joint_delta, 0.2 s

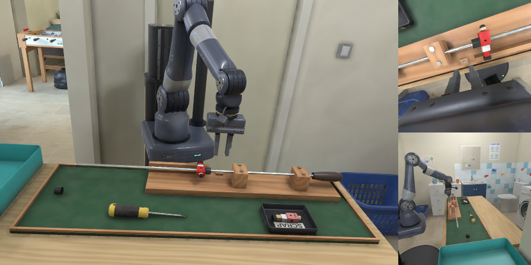R joints -11 21 96 0 64 25, 440 73 893, -1 -1 -100, -25 -97 1, 24. Torso joints 386. Base. Camera 1200 -271 1332, -86 30 -42, 29 95 8

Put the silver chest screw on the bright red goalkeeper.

R501519517503464498500 B500500500
